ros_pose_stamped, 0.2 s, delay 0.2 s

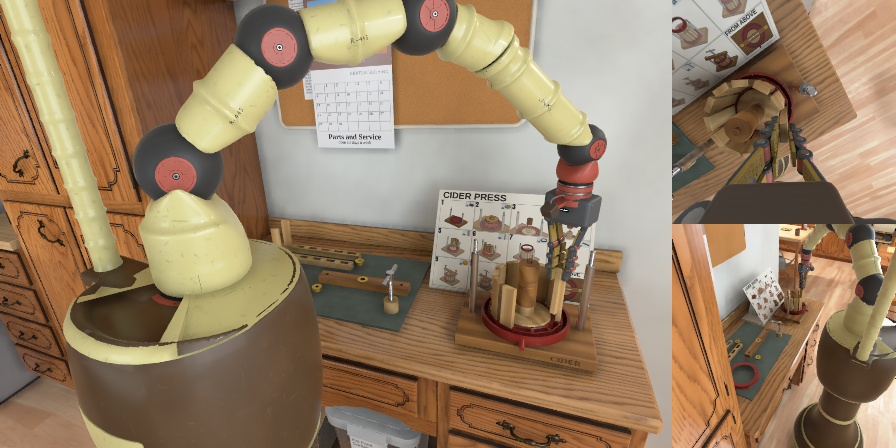R 567 -499 207, 0 1 -100, -37 -93 -1, 11. Base. Camera -343 -541 699, 76 52 -39, 53 -84 -9
pose: {position: {x: 0.5674, y: -0.4986, z: 0.2067}, orientation: {x: -0.982, y: 0.190, z: 0.001, w: 0.007}}
gripper: {position: 0.0111}
base: {forward: 0.0000, left: 0.0000, turn_left: 0.000}

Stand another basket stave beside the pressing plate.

pose: {position: {x: 0.5682, y: -0.4975, z: 0.1765}, orientation: {x: -0.982, y: 0.188, z: -0.002, w: 0.004}}
gripper: {position: 0.0073}
base: {forward: 0.0001, left: 0.0001, turn_left: 0.000}
